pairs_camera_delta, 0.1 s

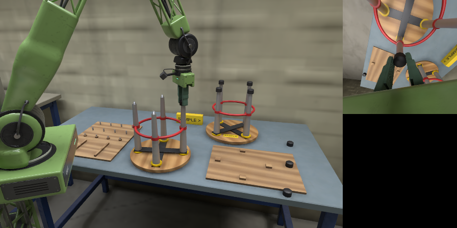R 49 -41 996, 2 93 37, -40 -34 85, 28. Base. Camera 584, -2 -93 -37

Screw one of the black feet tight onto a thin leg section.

position x=+0 y=+0 z=+0 rotation rx=+0.4 ry=+18.1 rz=+7.3 grip=-6 | base forward=+0 left=+0 turn_left=+0.0
